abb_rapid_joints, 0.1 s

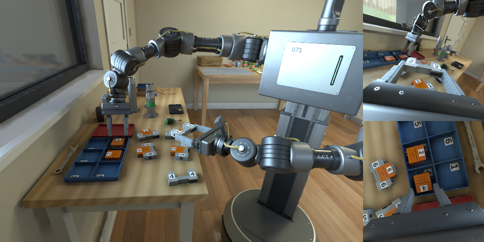R joints 99 50 -125 56 -47 33 -117, 645 -521 50, 27 28 -92, 71 -71 0, 50. L joints 54 -2 -63 67 -31 16 -138, 541 -248 114, 0 -100 -6, -100 0 -1, 89. Torso joints 718. Camera 1023 124 445, -69 -58 -43, -65 76 3
T_ROB_R: MoveAbsJ [98.9,49.7,-125.2,56.0,-47.2,32.9,-116.9], vmax, fine, tool0;
T_ROB_R: g_MoveTo 49.6;
T_ROB_L: MoveAbsJ [53.5,-2.3,-63.0,66.7,-30.9,16.0,-138.4], vmax, fine, tool0;
T_ROB_L: g_MoveTo 89.1;
Set_torso [718.2];

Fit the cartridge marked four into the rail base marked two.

T_ROB_R: MoveAbsJ [96.1,49.3,-124.7,54.8,-45.2,32.7,-116.8], vmax, fine, tool0;
T_ROB_L: g_MoveTo 79.2;
